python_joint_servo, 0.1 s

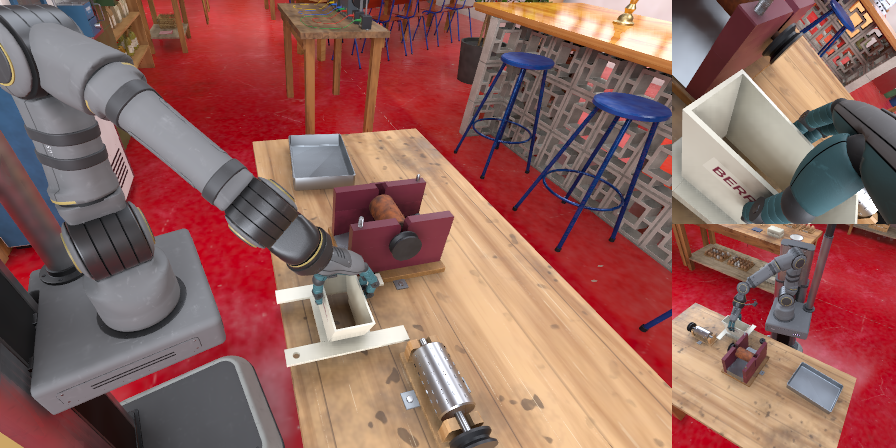R joints 81 -11 30 130 46 37 -68, 346 -223 83, 0 0 -100, 97 -25 0, 53, tips 13 5 105, 18 70 105, 3 71 105. Torso joints 436. Camera 154 -511 516, 40 65 -64, 87 -49 4
arm.servo_j([1.406, -0.185, 0.517, 2.265, 0.801, 0.639, -1.182])
arm.gripper.move(0.053)
arm.move_thumb(0.013, 0.005, 0.105)
arm.move_index(0.018, 0.070, 0.105)
arm.move_middle(0.003, 0.071, 0.105)
torso.move(0.436)

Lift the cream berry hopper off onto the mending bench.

arm.servo_j([1.405, -0.183, 0.519, 2.267, 0.799, 0.635, -1.181])
arm.gripper.move(0.057)
arm.move_thumb(0.013, 0.002, 0.105)
arm.move_index(0.017, 0.072, 0.105)
arm.move_middle(0.003, 0.073, 0.105)
